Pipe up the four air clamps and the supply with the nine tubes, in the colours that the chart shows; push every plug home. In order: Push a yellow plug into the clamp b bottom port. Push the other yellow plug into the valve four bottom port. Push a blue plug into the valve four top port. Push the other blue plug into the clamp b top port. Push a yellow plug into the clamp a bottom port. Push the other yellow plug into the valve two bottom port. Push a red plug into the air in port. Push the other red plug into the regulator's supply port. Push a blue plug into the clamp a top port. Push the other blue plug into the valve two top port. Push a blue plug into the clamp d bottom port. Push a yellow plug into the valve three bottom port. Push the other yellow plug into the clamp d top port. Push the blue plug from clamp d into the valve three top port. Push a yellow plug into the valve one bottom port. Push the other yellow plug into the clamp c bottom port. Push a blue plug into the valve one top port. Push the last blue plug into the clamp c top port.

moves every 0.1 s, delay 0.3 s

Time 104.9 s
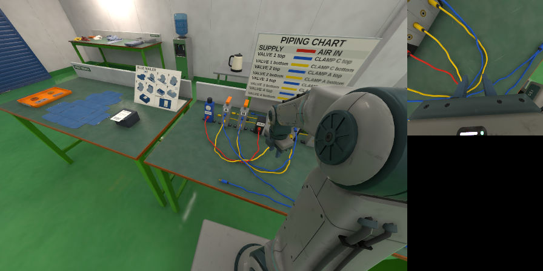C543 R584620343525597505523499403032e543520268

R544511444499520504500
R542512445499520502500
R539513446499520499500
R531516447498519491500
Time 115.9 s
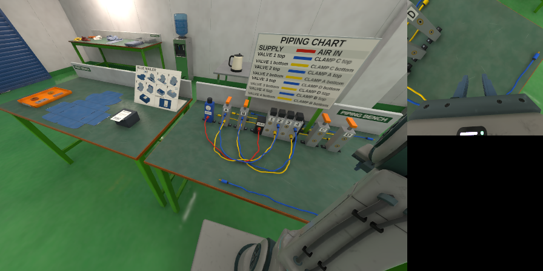C543 R655613311541591512527500404032e562522269

R540509441500521499500
R537517446499520499500
R532526452499519500500
R528534458500518500500
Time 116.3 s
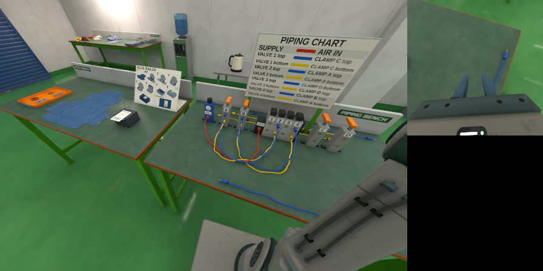C543 R671615287542591499497500400032e571525272

R525537463500516500500
R519531471500513499500
R513522480500509499500
R507510490
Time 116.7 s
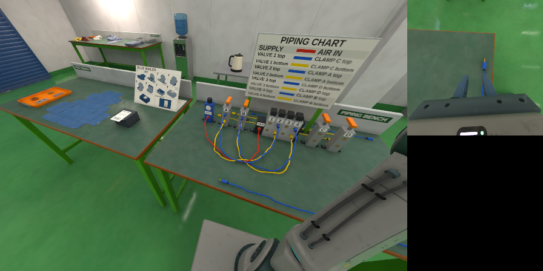C543 R684626268540591488472500404032e585532276

hold
hold
hold
hold
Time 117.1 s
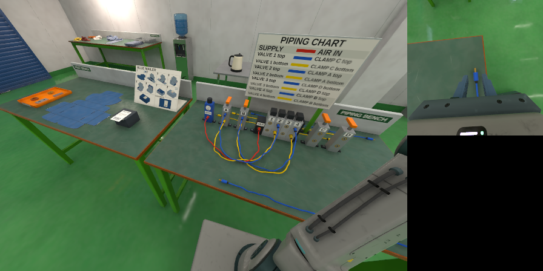C543 R689633261539591484462500408032e591536278

R499510500
R498521501
R498530501
R500529501500499500500
